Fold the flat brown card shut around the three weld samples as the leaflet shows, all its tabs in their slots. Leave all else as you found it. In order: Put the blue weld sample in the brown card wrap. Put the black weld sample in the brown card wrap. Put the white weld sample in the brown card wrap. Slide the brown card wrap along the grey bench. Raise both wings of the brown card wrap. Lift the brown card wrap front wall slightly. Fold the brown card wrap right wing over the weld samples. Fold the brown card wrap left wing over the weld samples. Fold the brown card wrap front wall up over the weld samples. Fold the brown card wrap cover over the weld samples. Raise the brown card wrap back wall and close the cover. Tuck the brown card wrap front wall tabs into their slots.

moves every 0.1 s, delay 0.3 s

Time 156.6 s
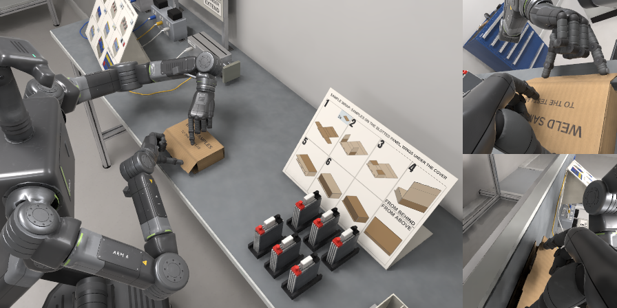C547 R451758497566556551439500579073t513487623i515606623m506544574r490540566l478539559e459750384 L471750513496598480520520596067t515513623i515406626m506457574r490460566l479460559e410729558

Li500487497
Rt502502501 Li500488497
hold
Ri500499501
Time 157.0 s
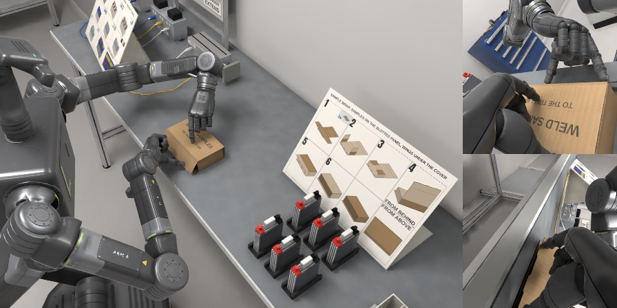C547 R451759497566556550439500579072t515487622i516606623m506544574r490540566l478539559e458750384 L471750513495597478520522595069t515513623i515401625m506457574r490460566l479460559e410729558

L499498498i500499500
R500499500500500500500t502501500i500498500 Lt500499500
Ri500498500
Rt501501499 Lt500498501
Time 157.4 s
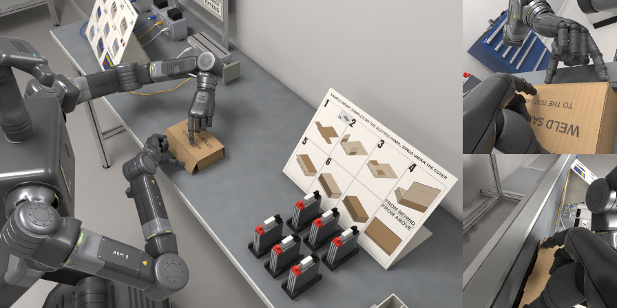C547 R451759497566556550439500579072t516488623i516606624m506544574r490540566l478539559e459750384 L471750513495598478520522595073t515513623i515394623m506457574r490460566l479460559e410729558

R500500499t502499499i500498500
Rt502497498i500496501
Rt502496499i500495502 Lt501498501
Rt499497499i500493502
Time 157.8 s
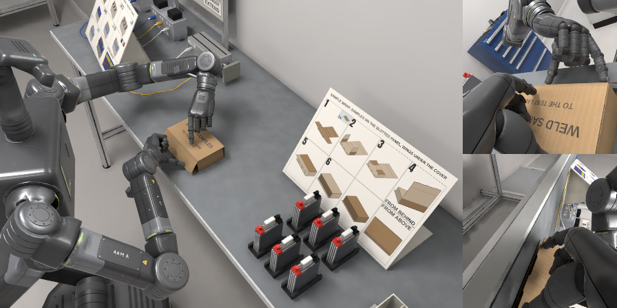C547 R451759498566556550439500579072t516487622i516605623m506544574r490540566l478539559e459750384 L471750513496598478520522595073t515513623i515394624m506457574r490460566l479460559e410729558

Rt497501502i500491503
Rt497503502i500491502
Ri500491502 Lt502497501
hold
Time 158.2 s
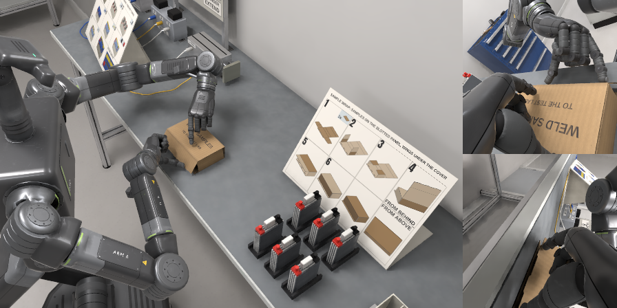C547 R451759498566556551439500579073t517484621i515602624m506544574r490540566l478539559e459750384 L471750513496598478520522595073t514513623i515394624m506457574r490460566l479460559e410729558

Ri500494502
hold
hold
Lt502496501
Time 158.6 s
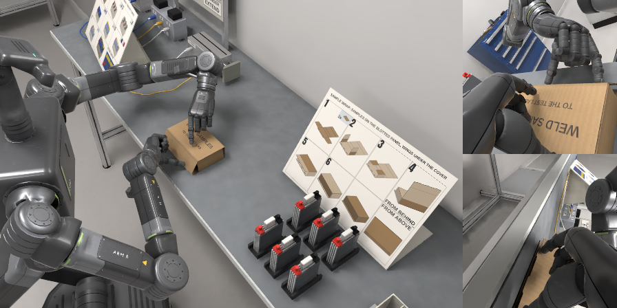C547 R451759498566556551439500579068t515487623i515597626m506544574r490540566l478539559e459750384 L471750513496598478520522595073t514513622i515394624m506457574r490460566l479460559e410729558

Ri500498500
Ri500499500 Lt503496502
Ri500501499 Lt504496502
hold
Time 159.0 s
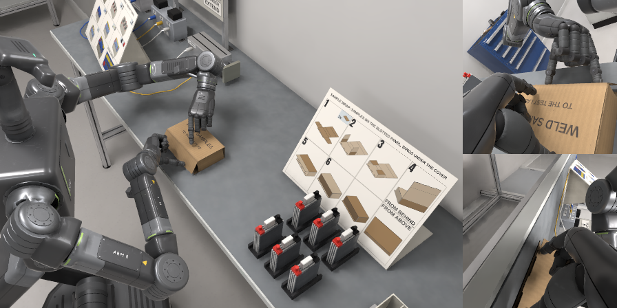C547 R451759498566556551439500579067t515488623i515595627m506544574r490540566l478539559e459750384 L471750513496598478521522595073t514513622i515394624m506457574r490460566l479460559e410729558

Ri501501499
Ri501501500 Lt503497501
hold
Ri500499500
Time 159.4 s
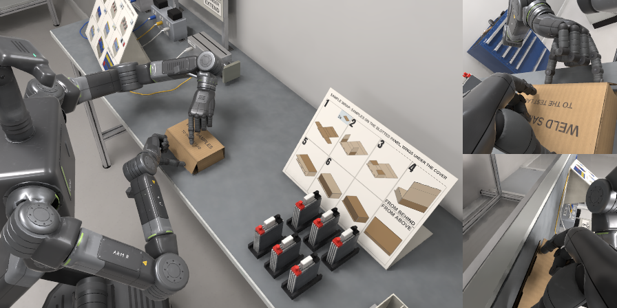C547 R452759497566556550439500579068t515487623i516598625m506544574r490540566l478539559e459750384 L471750513496598478521522595071t515511623i515394624m506457574r490460566l479460559e410729558

Ri500499500
Ri500498500 Lt502498500
Ri500498501 Lt502499500
Ri500497501
hold
Lt502500500
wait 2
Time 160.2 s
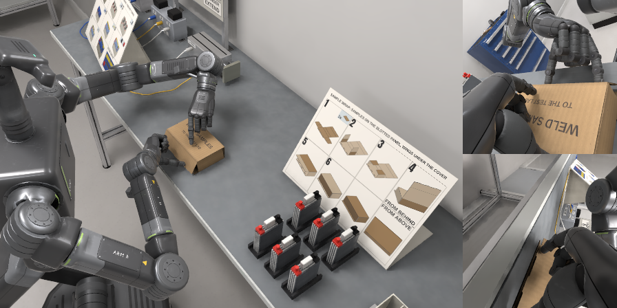C547 R451759498566556551439500579068t515487623i516597626m506544574r490540566l478539559e459750384 L471750513496598478521522595071t515511623i515394624m506457574r490460566l479460559e410729558

hold
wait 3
R503499501 Lt501499499
R506498503
R507497504 L498499498t502499500
